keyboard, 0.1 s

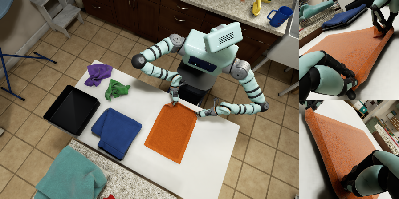R 202 1189 454, 0 99 -14, 2 -14 -99, 0, tips 10 41 103, 17 34 102, 2 45 108. L 366 1190 370, -29 92 27, 87 14 47, 0, tips 16 -44 101, 19 -49 107, 5 -26 98. Base. Camera 2014, 1 93 37, 100 -1 0

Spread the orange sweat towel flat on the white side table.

R> r1 w1 thumb -2 -22 11 index 2 19 8 middle -1 16 5 L> d1 thumb -3 21 11 index 1 -18 8 middle -1 -16 5
